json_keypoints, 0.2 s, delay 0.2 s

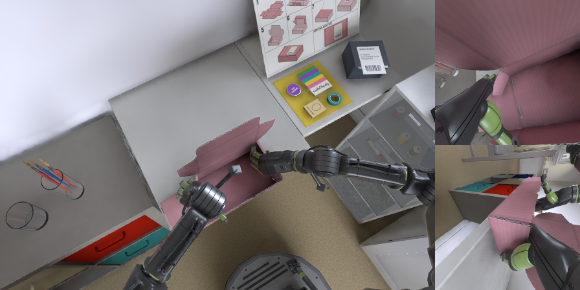R 514 -149 25, 78 -7 -62, 0 99 -11, 4, tips 16 39 124, 20 58 123, 4 58 124, -12 56 121, -27 60 109. L 462 74 29, -31 -10 -95, -91 -27 32, 96, tips 14 36 106, 21 -127 109, 4 -128 110, -12 -125 110, -29 -120 90. Base. Camera 286 116 903, 34 -17 -92, -49 -87 -2
{"right": {"points": [420.7, -140.6, 99.5, 514.1, -161.3, 26.0, 514.1, -137.1, 23.2], "thumb": [16.4, 38.6, 123.8], "index": [20.1, 58.2, 123.4], "middle": [4.2, 57.7, 123.5], "ring": [-12.2, 56.3, 120.8], "little": [-26.9, 60.2, 108.6]}, "left": {"points": [498.6, 86.1, 142.4, 409.1, 58.5, 47.6, 514.2, 90.4, 10.1], "thumb": [13.5, 36.2, 106.3], "index": [20.6, -126.7, 108.9], "middle": [4.2, -127.9, 110.0], "ring": [-12.4, -124.5, 110.1], "little": [-28.9, -119.8, 89.6]}, "base": [0.0, 0.0, 0.000]}

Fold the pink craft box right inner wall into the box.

{"right": {"points": [417.3, -142.4, 81.1, 513.6, -159.5, 10.9, 513.5, -139.6, 8.8], "thumb": [17.4, 59.5, 114.8], "index": [20.1, 53.0, 121.5], "middle": [4.3, 56.6, 123.2], "ring": [-12.1, 55.6, 120.6], "little": [-27.0, 60.1, 108.6]}, "left": {"points": [496.4, 86.1, 138.6, 409.2, 59.9, 41.2, 514.7, 93.6, 6.8], "thumb": [15.4, 30.8, 110.4], "index": [20.6, -126.6, 108.7], "middle": [3.9, -127.8, 110.1], "ring": [-12.5, -124.4, 110.2], "little": [-28.6, -119.9, 89.6]}, "base": [0.1, 0.0, 0.000]}
